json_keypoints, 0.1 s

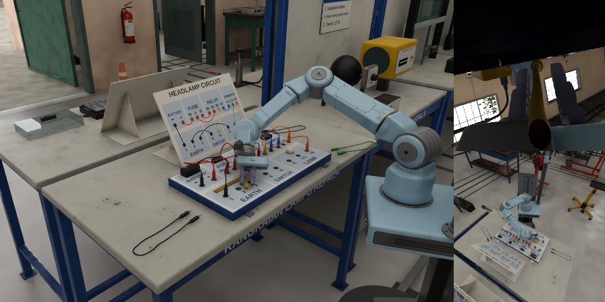R 584 143 19, -14 81 -57, -98 -17 0, 23. Base. Camera 335 1231 666, 24 -87 -43, -96 -27 0
{"arm": {"points": [601.2, 46.4, 88.4, 604.8, 146.8, 19.3, 562.8, 139.4, 19.5]}, "base": [0.0, 0.0, 0.000]}

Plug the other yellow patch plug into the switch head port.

{"arm": {"points": [601.1, 46.7, 82.1, 604.7, 147.0, 13.1, 562.7, 139.6, 13.3]}, "base": [0.0, 0.1, 0.000]}
